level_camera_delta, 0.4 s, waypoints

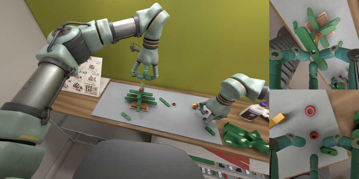R 381 525 292, 0 100 0, 34 0 -94, 37, tips 0 -27 133, 23 13 133, -23 13 132. L 45 340 401, -10 99 -9, 23 11 97, 20, tips 0 21 132, 13 -10 131, -14 -10 131. Base. Camera 566, 0 72 69, 100 0 0

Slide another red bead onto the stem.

R500500500500500500499t500499500i500500500m499500500 L500517502500500503486t500494497i498504497m503504497 B500500500
